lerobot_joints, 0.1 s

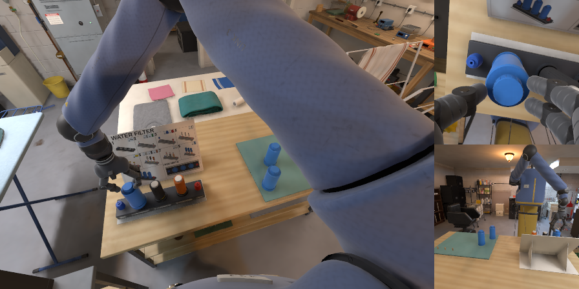R joints 113 -19 -128 98 -42 16 -79, 572 300 208, 0 0 -100, 26 -97 0, 48, tips 0 -36 177, 15 34 178, -15 35 178. Torso joints 913. Head -9 48. Camera 135 -12 887, 66 -11 -74, -16 -99 0
{"j1.pos": 112.9, "j2.pos": -19.4, "j3.pos": -128.5, "j4.pos": 97.6, "j5.pos": -42.0, "j6.pos": 15.8, "j7.pos": -78.6, "grip.pos": 31, "thumb_x.pos": 0.0, "thumb_y.pos": -35.8, "thumb_z.pos": 176.7, "index_x.pos": 15.2, "index_y.pos": 34.5, "index_z.pos": 177.8, "middle_x.pos": -15.2, "middle_y.pos": 34.6, "middle_z.pos": 178.0, "t1.pos": 912.9, "pan.pos": -9.2, "tilt.pos": 47.8}

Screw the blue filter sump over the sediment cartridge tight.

{"j1.pos": 113.0, "j2.pos": -19.4, "j3.pos": -128.5, "j4.pos": 97.6, "j5.pos": -42.1, "j6.pos": 15.8, "j7.pos": -78.8, "grip.pos": 32, "thumb_x.pos": 0.0, "thumb_y.pos": -35.7, "thumb_z.pos": 177.1, "index_x.pos": 15.2, "index_y.pos": 34.9, "index_z.pos": 177.9, "middle_x.pos": -15.2, "middle_y.pos": 34.3, "middle_z.pos": 178.1, "t1.pos": 913.0, "pan.pos": -9.1, "tilt.pos": 47.8}
